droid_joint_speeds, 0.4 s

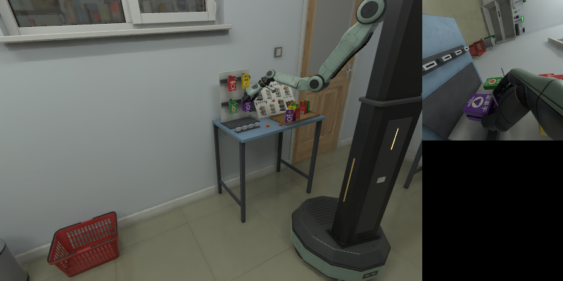R joints -26 26 74 33 -60 -96, 669 394 175, 60 14 -79, -23 97 0, 34, tips 19 20 149, 20 92 150, 8 54 75, -13 52 67. Torso joints 783. Base. Camera -875 985 622, 89 -16 -43, -21 -98 -8

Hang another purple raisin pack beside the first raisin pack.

[0.00, 0.02, -0.05, 0.01, 0.02, -0.02, 0.84, 0.000, 0.000, 0.000, 0.000, 0.000, 0.000, 0.000, 0.000, 0.000, 0.000, 0.000, 0.000, 0.000, 0.000, 0.000, 0.000]
